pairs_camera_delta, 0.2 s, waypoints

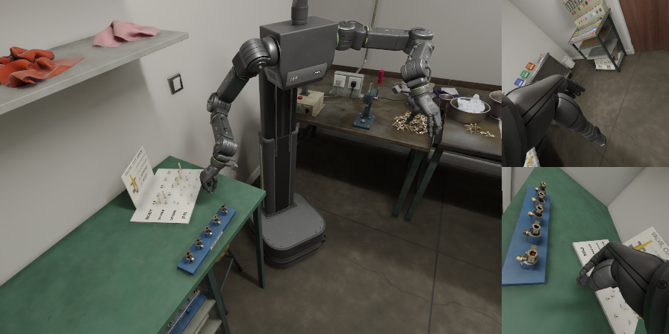R -164 97 1144, 6 78 62, -88 34 -34, 0, tips 13 32 104, 13 47 105, 5 37 60, -8 34 53, -18 33 48. L 612 -142 1000, 6 77 64, -44 -55 71, 81, tips 13 10 103, 18 -89 104, 3 -90 105, -11 -90 102, -24 -88 86. Base. Camera 880, -6 -77 -64

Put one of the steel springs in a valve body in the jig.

R: position x=+37 y=+27 z=-48 rotation rx=+0.4 ry=-4.0 rz=-3.5 thumb thumb_x=+0 thumb_y=+2 thumb_z=-1 index index_x=+0 index_y=-2 index_z=-1 middle middle_x=+0 middle_y=+0 middle_z=+0 ring ring_x=+0 ring_y=+0 ring_z=+1 little little_x=+0 little_y=+0 little_z=+1 | L: position x=+0 y=+0 z=+0 | base forward=+0 left=+0 turn_left=+0.0
